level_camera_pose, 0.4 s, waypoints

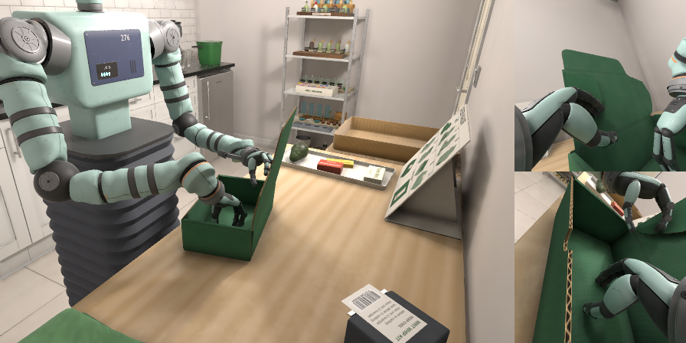R -66 512 786, -3 100 -2, 81 4 58, 40, tips 13 13 104, 18 65 105, 4 66 105. L 20 410 869, 5 45 -89, -59 73 33, 40, tips 13 -13 104, 18 -66 105, 4 -64 105. Base. Camera 528, 1 41 91, 100 -2 0
R484628447497600498581504558040t500500500i500500500m500500500 L505603467505545411441573533040t500500500i500500500m500500500 B500500500

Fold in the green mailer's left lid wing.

R483630447495600497581506558045i502507501m500503501 L499602472503548412436568535041m499496501
